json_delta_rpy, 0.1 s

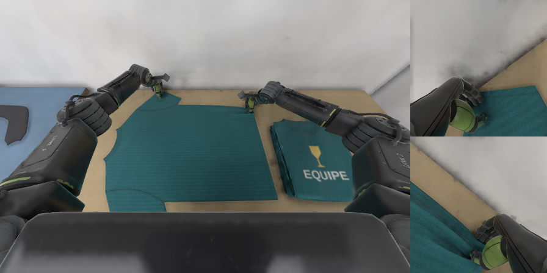R 608 -230 16, 1 -1 -100, 100 0 1, 23, tips 15 29 124, 21 67 125, 4 67 126, -12 68 122, -28 69 109. L 721 256 16, 1 1 -100, -100 0 -1, 22, tips 15 -30 124, 21 -65 125, 4 -69 126, -12 -65 122, -28 -67 109. Base. Head 0 57. Camera 93 0 551, 54 0 -84, 0 -100 0

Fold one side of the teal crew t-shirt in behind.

{"right": {"position": {"x": -0.7, "y": 0.1, "z": 0.5}, "grip": 0.12, "thumb": {"thumb_x": 0.8, "thumb_y": 9.2, "thumb_z": -2.5}, "index": {"index_x": 0.0, "index_y": -3.4, "index_z": -1.2}, "middle": {"middle_x": 0.0, "middle_y": -1.8, "middle_z": -0.9}, "ring": {"ring_x": 0.0, "ring_y": -1.7, "ring_z": 0.0}, "little": {"little_x": -0.1, "little_y": -2.3, "little_z": -0.1}}, "left": {"position": {"x": -0.7, "y": 0.1, "z": -0.3}, "grip": 0.12, "thumb": {"thumb_x": 0.4, "thumb_y": -6.7, "thumb_z": -2.1}, "index": {"index_x": 0.0, "index_y": 4.3, "index_z": -1.1}, "middle": {"middle_x": 0.0, "middle_y": 1.9, "middle_z": -0.8}}}
